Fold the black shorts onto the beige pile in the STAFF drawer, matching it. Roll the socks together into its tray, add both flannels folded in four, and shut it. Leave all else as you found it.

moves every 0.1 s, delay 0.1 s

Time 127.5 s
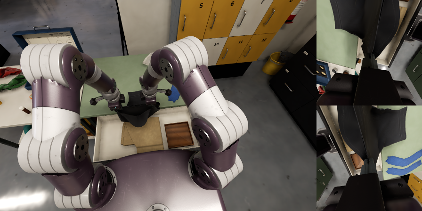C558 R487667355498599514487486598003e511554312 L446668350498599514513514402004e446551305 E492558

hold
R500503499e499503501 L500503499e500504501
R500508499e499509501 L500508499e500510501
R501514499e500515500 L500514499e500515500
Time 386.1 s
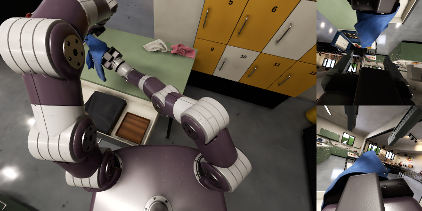C560 R422608396425463554566453559007e505604314 L424591392439565544442500419092e453538298 E500560

hold
hold
hold
hold
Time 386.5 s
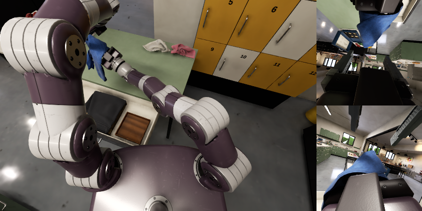C560 R422608396424463554565453559007e506604314 L424591393439565545441500419092e454539299 E500560

hold
hold
hold
hold
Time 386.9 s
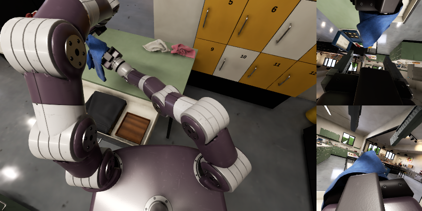C560 R422608396425463554565453559007e505604314 L424591393439565545441500419092e453539299 E500560

hold
hold
hold
hold
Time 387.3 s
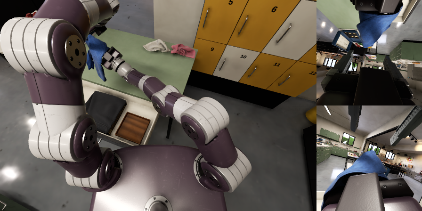C560 R422608396425463554565453559007e505604314 L424591393439565545441500419092e454539299 E500560

hold
hold
hold
hold
hold
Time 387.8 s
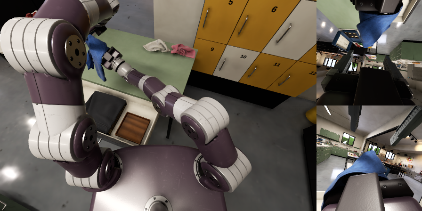C560 R422608396425463554565453559007e505604314 L424591393439565545441500419092e454539299 E500560

hold
L497508502499500499497
L493518506498500497496
L491522509497500496500
L490522508497500496497
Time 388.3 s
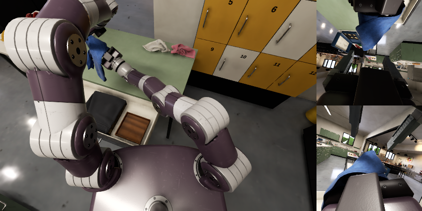C560 R422608396425463554565453559007e505604314 L422595394440567544441500419088e453540301 E500560

L491521508497500496500
L491521507497500496497
L492521507498501496500
L492519507498500496497
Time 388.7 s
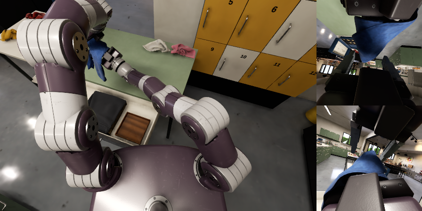C560 R422608396424463554565453559007e506604314 L417606398444573539442500419082e450544308 E500560

L495511504
L500502501500500500497
L502498498
L502498497500501500497
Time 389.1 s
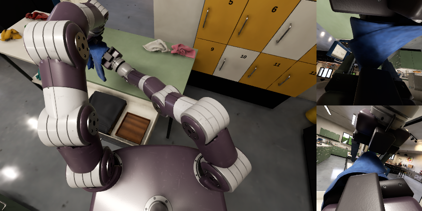C560 R422608396424464554565453559007e506604313 L415611401447576538442500419076e449547311 E500560

hold
L501499499500500500497
hold
L501499499500500500497
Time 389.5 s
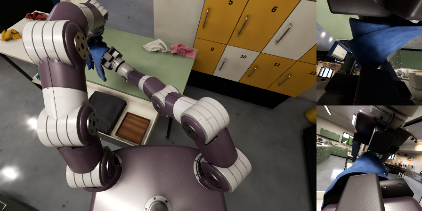C560 R422608396424463554565453559007e506604314 L415611401447576538441500419070e448547312 E500560

hold
L501498498501500500497
hold
L501499499500500500497
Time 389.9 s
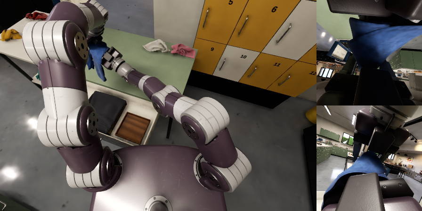C560 R422608396424463554565453559007e506604314 L415611401448576538441500419064e448547311 E500560

hold
L502499499500500500497
hold
L501498498500500500497
